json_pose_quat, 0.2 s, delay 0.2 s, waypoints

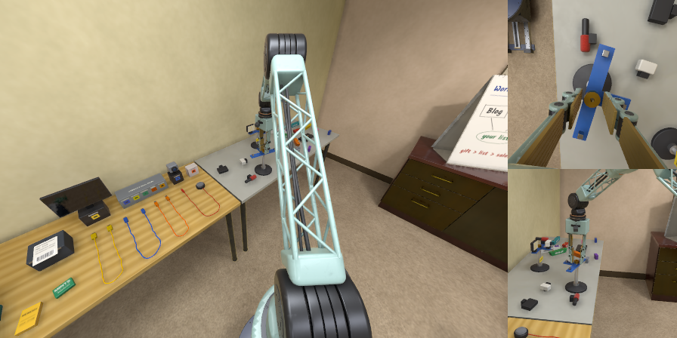R 744 -623 194, 0 0 -100, 99 -13 0, 43. Camera 42 150 812, 57 -55 -61, -69 -72 0
{"arm": {"position": [0.744, -0.623, 0.194], "rotation": [0.001, 0.753, 0.658, 0.000], "gripper": 0.043}}

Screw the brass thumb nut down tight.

{"arm": {"position": [0.744, -0.624, 0.194], "rotation": [0.001, 0.502, 0.865, 0.001]}}
